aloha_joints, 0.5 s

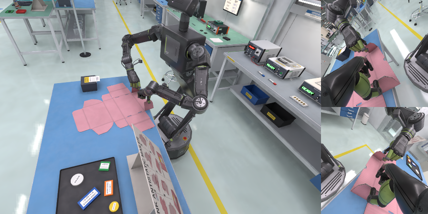R joints 53 50 -77 119 81 -53 -29, 337 -83 64, -1 2 -100, 2 100 2, 20, tips 18 24 103, 17 75 107, 6 43 74, -10 40 66, -22 39 60. L joints 42 47 -62 117 78 -62 -35, 347 85 63, 1 -2 -100, 1 100 -2, 19, tips 19 -25 103, 17 -75 108, 6 -44 74, -10 -40 66, -22 -39 60. Torso joints 449. Base. Camera 809 883 855, -44 -59 -67, -84 54 8
[0.733, 0.820, -1.079, 2.037, 1.365, -1.079, -0.603, 0.20, 0.019, -0.025, 0.103, 0.017, -0.075, 0.108, 0.006, -0.044, 0.074, -0.010, -0.040, 0.066, -0.022, -0.039, 0.060, 0.926, 0.881, -1.335, 2.070, 1.406, -0.920, -0.514, 0.21, 0.018, 0.024, 0.103, 0.017, 0.075, 0.107, 0.006, 0.043, 0.074, -0.010, 0.040, 0.066, -0.022, 0.039, 0.060, 0.449, 0.000, 0.000, 0.000]

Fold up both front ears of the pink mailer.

[0.656, 0.755, -1.106, 1.948, 1.327, -0.975, -0.676, 0.28, 0.018, -0.018, 0.106, 0.016, -0.075, 0.108, 0.006, -0.044, 0.074, -0.010, -0.040, 0.065, -0.021, -0.039, 0.059, 0.839, 0.814, -1.355, 1.981, 1.373, -0.814, -0.582, 0.26, 0.018, 0.019, 0.107, 0.017, 0.075, 0.107, 0.006, 0.044, 0.074, -0.010, 0.040, 0.066, -0.021, 0.039, 0.059, 0.449, 0.000, 0.000, 0.000]
